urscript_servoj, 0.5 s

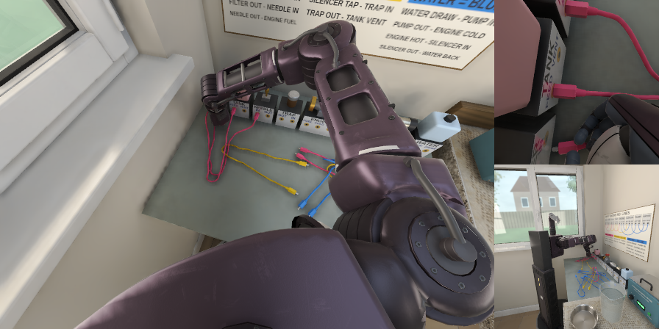R joints 93 23 -119 88 -111 56 55, 598 -75 36, 82 19 -53, -47 -30 -83, 2, tips 15 28 90, 15 50 91, 5 36 62, -8 34 55, -18 33 50. Torso joints 638. Base. Head -19 62. Camera 112 -23 520, 44 -15 -88, -33 -94 0
servoj([1.6174, 0.4094, -2.0700, 1.5407, -1.9419, 0.9836, 0.9661])
rq_move(247)
set_thumb([0.015, 0.028, 0.090])
set_index([0.015, 0.050, 0.091])
set_middle([0.005, 0.036, 0.062])
set_ring([-0.008, 0.034, 0.055])
set_little([-0.018, 0.033, 0.050])
set_torso([0.638])
set_base([0.000, 0.000, 0.0000])
set_head([-0.3385, 1.0835])

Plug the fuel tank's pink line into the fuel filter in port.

servoj([1.6633, 0.4482, -2.0712, 1.6539, -1.9465, 1.0234, 0.9813])
rq_move(225)
set_thumb([0.015, 0.024, 0.091])
set_index([0.015, 0.055, 0.092])
set_ring([-0.008, 0.034, 0.056])
set_little([-0.018, 0.033, 0.051])
set_base([0.000, 0.000, -0.0001])
set_head([-0.3367, 1.0828])
